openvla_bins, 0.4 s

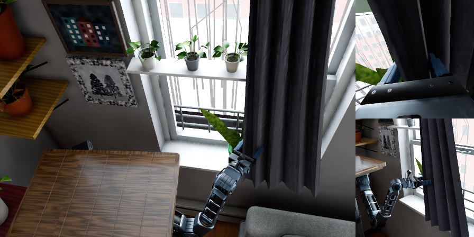R 326 118 1295, 60 -66 45, 79 41 -45, 72. Camera 2310, -10 -63 -77

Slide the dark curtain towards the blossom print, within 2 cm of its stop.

159 132 121 129 127 129 138
